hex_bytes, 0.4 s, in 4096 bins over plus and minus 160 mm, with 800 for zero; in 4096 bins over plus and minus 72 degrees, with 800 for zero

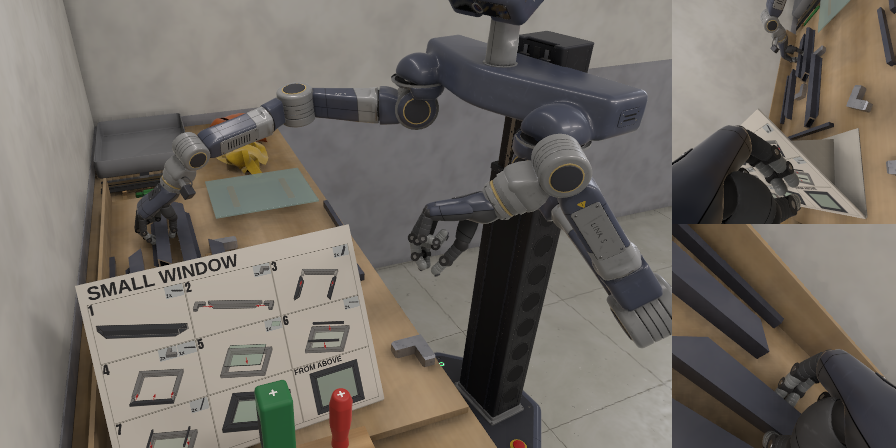R -433 708 1129, 2 99 15, -95 6 -32, 30, tips 15 24 125, 23 68 126, 6 69 125, -10 40 66, -21 39 60. L 144 489 692, -34 90 -26, 81 15 -56, 5, tips 15 -37 125, 24 -57 125, 6 -57 125, -10 -41 66, -21 -39 59. Base. Camera 749, 0 51 86, 100 1 0

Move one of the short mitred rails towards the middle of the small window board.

800800800800800800BE08068297EE7FB7D77F58007B27F7800800800800800800800800800800800800F23800800800800800800800800800800800800800800800800800800
